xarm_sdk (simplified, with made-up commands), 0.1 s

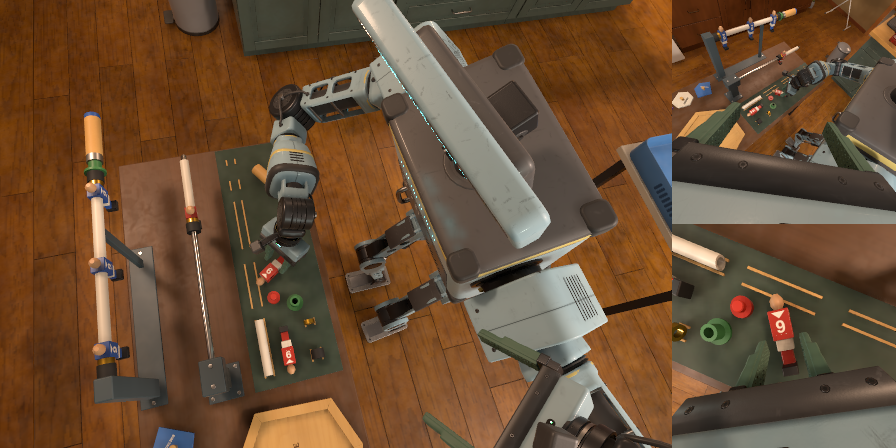R 409 -63 41, 29 17 -94, 52 -85 0, 42. L 253 291 556, 37 -65 -66, -83 -55 8, 110. Base. Camera 445 239 1075, -19 -32 -93, -95 31 9
right.set_servo_cartesian([409.3, -63.1, 40.5, 179.9, -19.8, 31.3])
right.set_gripper_position(321)
left.set_servo_cartesian([252.7, 291.3, 556.5, 173.2, -48.4, -51.2])
left.set_gripper_position(850)
base.move(0.0, 0.0, 0.0)

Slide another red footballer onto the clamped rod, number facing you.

right.set_servo_cartesian([414.3, -60.4, 25.5, 179.8, -19.9, 31.4])
left.set_servo_cartesian([252.6, 291.4, 556.6, 173.2, -48.4, -51.2])
base.move(-0.1, -0.2, 0.0)
